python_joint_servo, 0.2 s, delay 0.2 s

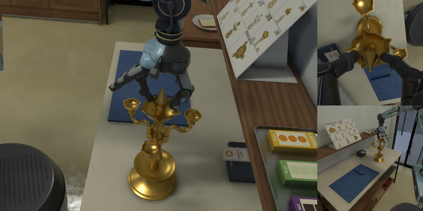R joints 69 39 36 82 -24 67 -168, 579 -538 352, -1 0 -100, -75 66 0, 43, tips 0 -34 176, 30 125 157, 0 32 178, -30 122 159. Torso joints 564. Camera 301 -1159 906, 31 70 -65, 94 -34 8
arm.servo_j([1.199, 0.675, 0.630, 1.430, -0.419, 1.176, -2.928])
arm.gripper.move(0.043)
arm.move_thumb(0.000, -0.034, 0.176)
arm.move_index(0.030, 0.125, 0.157)
arm.move_middle(0.000, 0.032, 0.178)
arm.move_ring(-0.030, 0.122, 0.159)
torso.move(0.564)

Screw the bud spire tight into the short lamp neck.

arm.servo_j([1.224, 0.685, 0.673, 1.432, -0.449, 1.182, -3.006])
arm.move_middle(0.000, 0.032, 0.177)
arm.move_ring(-0.030, 0.126, 0.156)
